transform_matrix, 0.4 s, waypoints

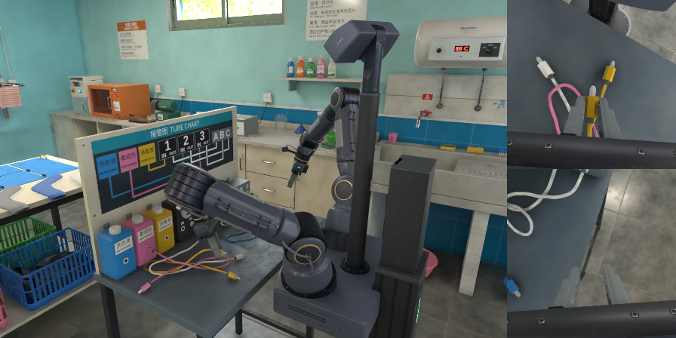R 418 -427 116, 33 14 -93, 39 -92 0, 30. L 368 178 81, -32 -14 -94, -40 91 0, 17. Base. Camera -293 976 691, 52 -80 -31, -84 -54 -1
right matrix: 0.859 0.393 0.328 0.418 0.369 -0.920 0.136 -0.427 0.355 0.004 -0.935 0.116; gripper: 0.030
left matrix: -0.859 -0.404 -0.315 0.368 -0.379 0.915 -0.140 0.178 0.345 0.000 -0.939 0.081; gripper: 0.017
base: 0.000 0.000 0.000

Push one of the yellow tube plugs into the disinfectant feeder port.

right matrix: 0.859 0.393 0.328 0.418 0.369 -0.920 0.136 -0.427 0.355 0.004 -0.935 0.115
left matrix: -0.584 -0.777 -0.234 0.401 -0.719 0.630 -0.294 0.174 0.376 -0.004 -0.927 0.100; gripper: 0.008
